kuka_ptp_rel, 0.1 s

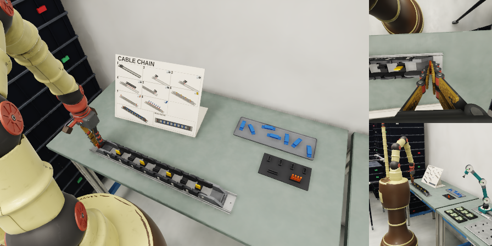R joints -44 16 44 96 0 24 44, 382 341 48, 0 1 -100, 0 100 1, 4. Torso joints 313. Base. Camera 37 -313 824, 56 35 -75, 45 -89 -8

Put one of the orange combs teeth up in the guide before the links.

PTP_REL {A1 -0.03, A2 0.21, A3 0.11, A4 -0.11, A5 -0.01, A6 -0.21, A7 0.03}
GRIP(0.0)
